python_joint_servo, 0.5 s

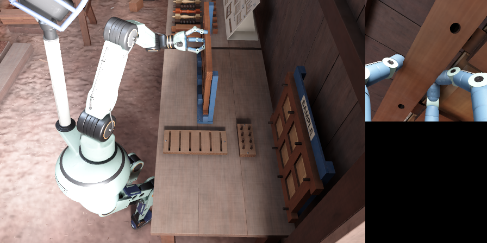R joints -26 23 108 -115 83 -38, 590 45 306, 76 -64 10, 7 -7 -99, 36, tips 0 -40 146, 8 17 139, -8 17 139. Torso joints 164. Base. Camera -251 -807 1289, 37 45 -81, 77 -64 0
arm.servo_j([-0.457, 0.400, 1.879, -2.014, 1.455, -0.667])
arm.gripper.move(0.036)
arm.move_thumb(0.000, -0.040, 0.146)
arm.move_index(0.008, 0.017, 0.139)
arm.move_middle(-0.008, 0.017, 0.139)
torso.move(0.164)
base.move(0.000, 0.000, 0.000)

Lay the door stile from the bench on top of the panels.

arm.servo_j([-0.469, 0.370, 1.877, -1.966, 1.409, -0.697])
arm.gripper.move(0.012)
arm.move_thumb(0.000, -0.025, 0.142)
arm.move_index(0.013, 0.014, 0.141)
arm.move_middle(-0.014, 0.014, 0.141)
